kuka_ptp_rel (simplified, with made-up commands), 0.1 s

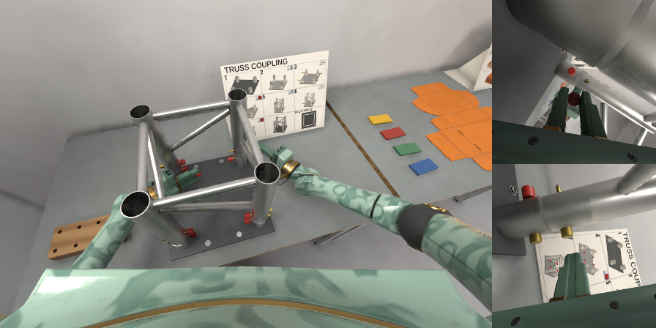R joints 38 27 -75 68 39 34 79, 546 -50 94, 71 71 0, -1 1 100, 0. L joints -4 24 -10 90 123 -46 21, 438 171 75, 63 -75 -18, 33 5 94, 17. Torso joints 392. Base. Head 0 57. Camera 118 0 635, 54 0 -84, 0 -100 0

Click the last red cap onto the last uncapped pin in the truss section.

L: PTP_REL {A1 0.83, A2 -0.99, A3 -1.07, A4 -0.32, A5 -1.77, A6 1.70, A7 0.43}
L: GRIP(0.0)
